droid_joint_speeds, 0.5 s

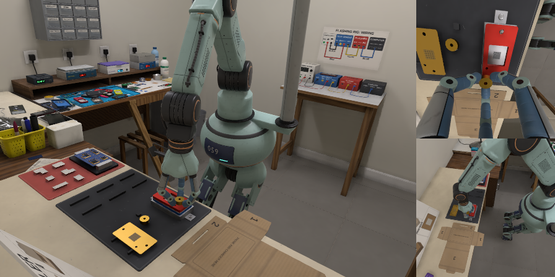R joints -18 32 100 -4 39 -134, 469 159 61, 0 0 -100, -91 42 0, 20, tips 0 -18 146, 16 9 146, -16 9 146. Torso joints 255. Base. Camera 929 559 514, -75 -52 -41, -59 80 6

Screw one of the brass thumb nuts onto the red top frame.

[-0.01, -0.03, 0.10, -0.01, -0.07, -0.69, 0.96, 0.000, 0.000, 0.000, 0.000, 0.000, 0.000, 0.000, 0.000, 0.000, 0.000, 0.000, 0.000, 0.000]
